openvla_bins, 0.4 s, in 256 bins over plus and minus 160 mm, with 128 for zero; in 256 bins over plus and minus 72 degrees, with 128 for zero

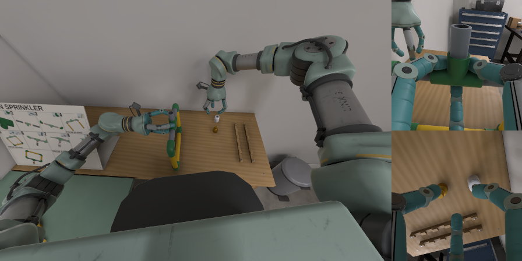R 94 -109 688, -1 60 80, 84 -43 34, 48, tips 0 -32 146, 27 16 147, -27 16 147. L -95 -29 524, 100 -2 6, 6 32 -94, 29, tips 0 23 146, 20 -8 146, -20 -12 146. Base. Head -7 53. Camera 603, 0 -60 -80

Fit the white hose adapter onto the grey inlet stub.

142 134 154 128 125 125 86 128 128 128 128 128 128 128 128 128 128 128 128 128 128 128 26 128 128 128 128 128 128 128 128 128 128 128 128 128 128
